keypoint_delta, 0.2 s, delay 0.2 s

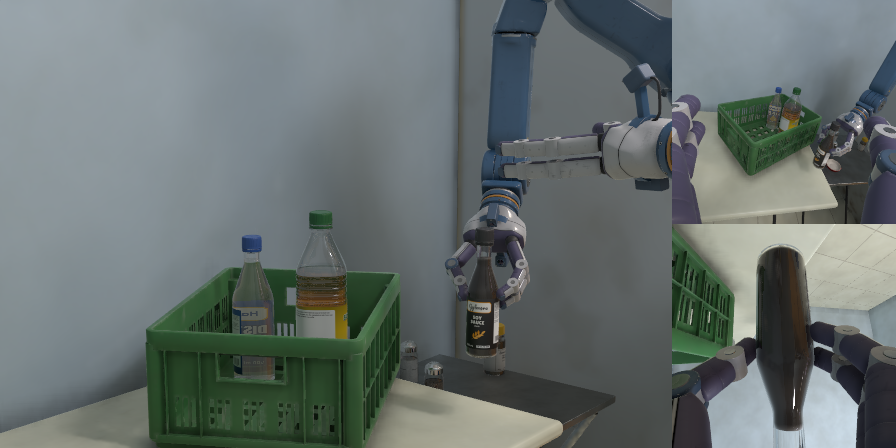R 211 391 1545, -24 65 -72, 95 0 -31, 39, tips 0 -28 145, 12 27 146, -12 28 146. L 239 133 1174, -59 6 80, 79 -14 60, 126, tips 0 75 145, 12 -74 147, -12 -74 147. Camera 716, 0 18 98, 100 1 0

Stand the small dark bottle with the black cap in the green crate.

R494487499513500496484500504t500519494i500485496m500484496 L500499500
